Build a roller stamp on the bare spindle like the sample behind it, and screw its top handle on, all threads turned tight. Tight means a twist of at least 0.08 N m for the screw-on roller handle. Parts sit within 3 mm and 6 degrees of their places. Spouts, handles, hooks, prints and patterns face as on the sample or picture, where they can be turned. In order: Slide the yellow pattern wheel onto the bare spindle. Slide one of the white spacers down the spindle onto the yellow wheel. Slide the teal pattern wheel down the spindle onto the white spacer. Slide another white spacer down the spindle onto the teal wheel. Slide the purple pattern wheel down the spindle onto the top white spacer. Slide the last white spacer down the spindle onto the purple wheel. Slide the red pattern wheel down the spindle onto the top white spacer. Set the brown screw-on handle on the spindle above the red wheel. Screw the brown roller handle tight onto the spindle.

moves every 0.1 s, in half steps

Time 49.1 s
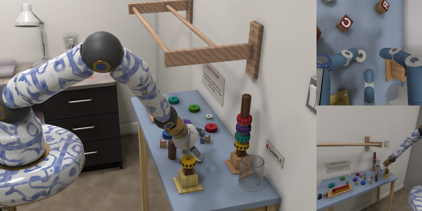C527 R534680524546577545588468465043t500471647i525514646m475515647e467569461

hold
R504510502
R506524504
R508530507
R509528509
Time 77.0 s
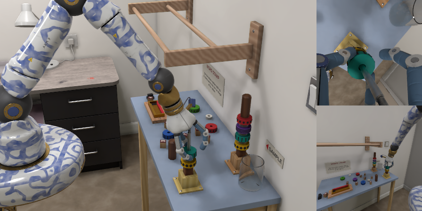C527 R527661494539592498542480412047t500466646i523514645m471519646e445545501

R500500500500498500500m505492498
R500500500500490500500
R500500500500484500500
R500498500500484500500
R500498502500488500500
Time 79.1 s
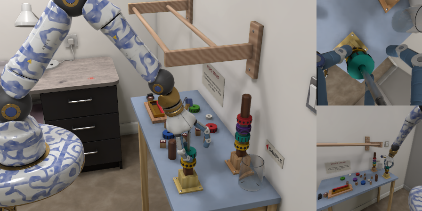C527 R527661495539592503553480417065t500459647i535520646m465521647e446544497

R500482500
R498480500
hold
hold
hold
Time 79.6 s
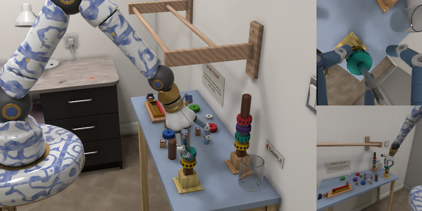C527 R526658495539592503553480417065t500459647i535520646m465521647e444543497

R500480498
R498456500
R496436500
R496430500
R498436500500500500500
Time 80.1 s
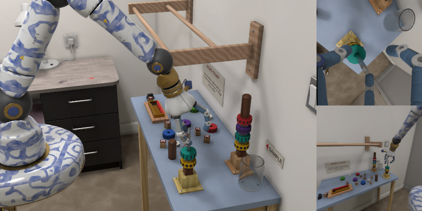C527 R526643495539592503553480417065t500459647i535520646m465521647e437538497

R498450500
R498472500
hold
hold
hold
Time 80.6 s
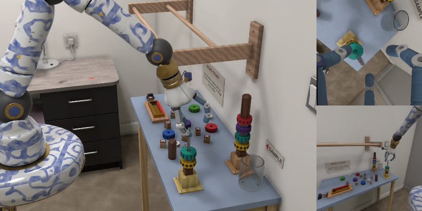C527 R525638495539592503553480417065t500459647i535520646m465521647e433536497

R480496499502500496500t500506500i495497500m505497500
R458492499505500490500t500511500i491494500m509494500
R434492500507500484500t500504499i495497499m505496499
R419498507509502481500t500501500i499499500m501499500
R418506523509502479500t500503500i497498500m503498500
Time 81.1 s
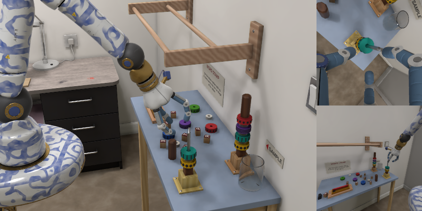C527 R510637496551586508549478416052t500466646i529517646m471517646e419531490

R427516539507502480500t500506499i494496499m507496499
R449518545503502488500t500501500i499500500m501499500
R471518542500502494500t500502499i497499499m503498499
R481516541498502496500t500508498i491495497m509495497e498502534
R483514539t500501500i499499500m502499500e497504538
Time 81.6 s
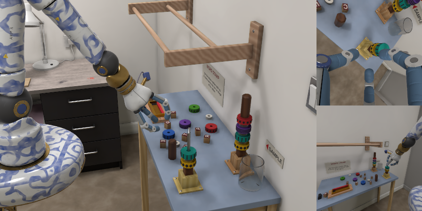C527 R500642506559580508546475414038t500472645i523514645m477513645e411529491

R482520553496500496500t500505499i493496498m508496498
R483534571494502496500t500496502i505503502m495503502
R486542587494502496500
R492544592494500498500
R500548588496500498500
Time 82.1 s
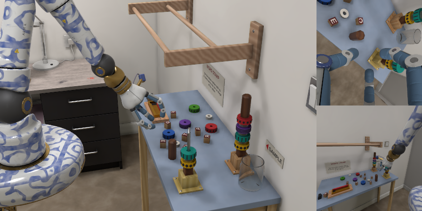C527 R497652528562579503543469415042t500471647i525515646m475514646e413534512

R510552585496498498500
R521556576
R532562568500496502500
R542564559500494502500
R553566550502492500500
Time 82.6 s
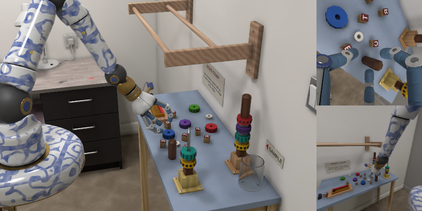C527 R505669547562579503546467417043t500470647i525515646m475515647e422549534

R556568538504492500500
R554568526
R543558517502496500500
R530544508502496500500
R518524501
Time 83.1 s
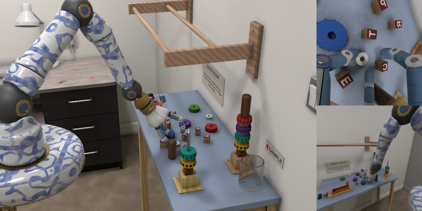C527 R516685552561579506549469418043t500470647i525515646m475515647e439563538

R506508500
hold
hold
hold
hold
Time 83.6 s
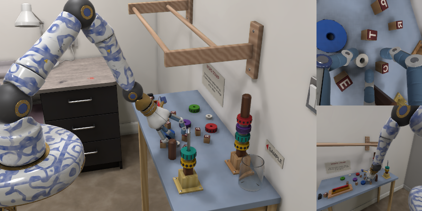C527 R516685553561579507549469418043t500470647i525515646m475515647e441564537

R504510498
R508518497
R508520497
R508516499
R504510500
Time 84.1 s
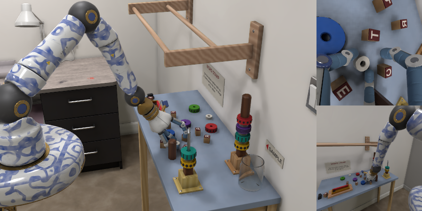C527 R518690552561579507549469418042t500471647i525515646m475515647e444567537

hold
Rt500499500
hold
Rt500503500i498499500m502499500
Rt500508500i493496500m507496500
Rt500506500i495497500m505497500
Rt500503499i495497499m506497498
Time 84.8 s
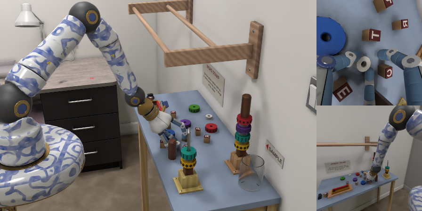C527 R518690552561579507549469418032t500477647i521512646m479513647e445568537

R500500500t500503498i496497498m505496497
Rt500505498i495497498m506495497
R500496500m504496499
R500476500502500500500
R496454500504500500500m503495499
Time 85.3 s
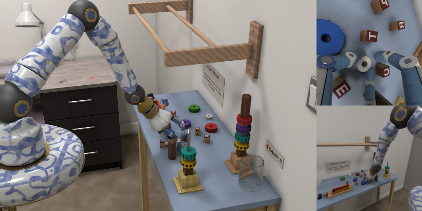C527 R518686552561579508549470418026t500478646i516509644m481513646e444566536

R488428497508500503500m504494498
R482410497514498505500
R477400490518498505500
R475402480520496505500
R472408462518496503500
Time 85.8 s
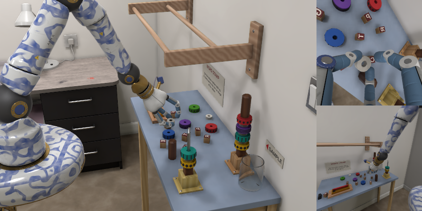C527 R512662549558579520552483416026t500478646i516509644m481513646e437546518

R476420442516494501500
R479434422514494497500
R484448409510494495500
R486458405506496496500
R490462405504496496500
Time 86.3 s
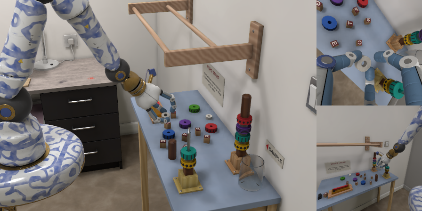C527 R507646527560574530555489417026t500478646i516509644m481512646e429534488

R494460411502498496500e452482437
R499460420500498498500e449486454
R503464432498500500500m503493498e456490463
R510468443496502500500
R511470451494502500500
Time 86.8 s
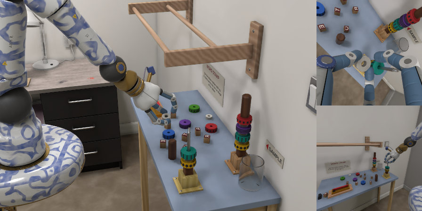C527 R508637509561573530555487418026t500477646i516509644m480512646e417530475

R515472453492502501500
R535470450486504501500
R560464446478506499500e523530397
R563478460476506500500
R556496478478506501500
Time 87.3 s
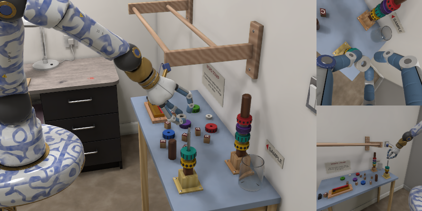C527 R520630495562578514551474418026t500477646i516509644m480512647e420535455

R539512491484504501500
R520520495492502499500
R506516498
R500506502498500500500
hold
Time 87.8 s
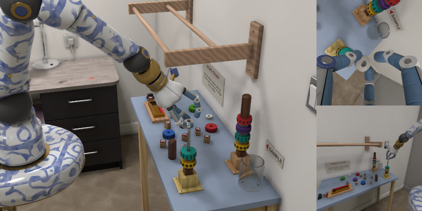C527 R524633495562578508550469420026t500477646i516509644m480512647e427537458

hold
hold
R500502498500500502500
R502506494500500504500
R502508496
R500510500
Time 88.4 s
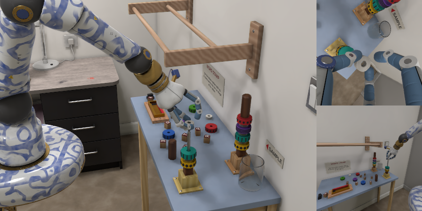C527 R525634494560579508551470419026t500477646i516509644m480512647e428538456

R498510502
R498510500
R500510500
R500510500
R500510500
